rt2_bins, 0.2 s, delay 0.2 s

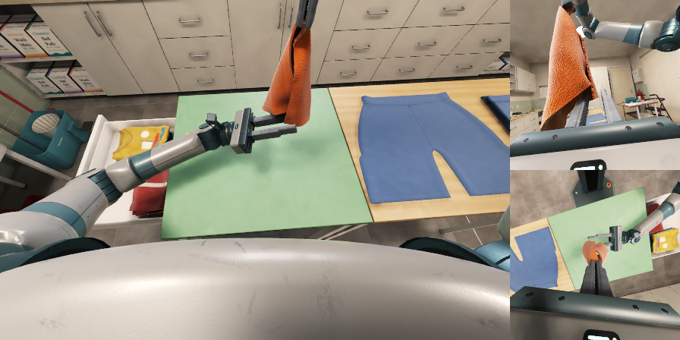R 495 -85 1288, -1 0 -100, 34 94 0, 3. L 462 -98 1060, -10 -92 37, -99 11 0, 30. Base. Head 0 63. Camera 119 0 1467, 45 0 -89, 0 -100 0

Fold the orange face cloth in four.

0 128 128 128 128 128 128 248 128 128 128 128 128 128 195 128 128 128 128 128
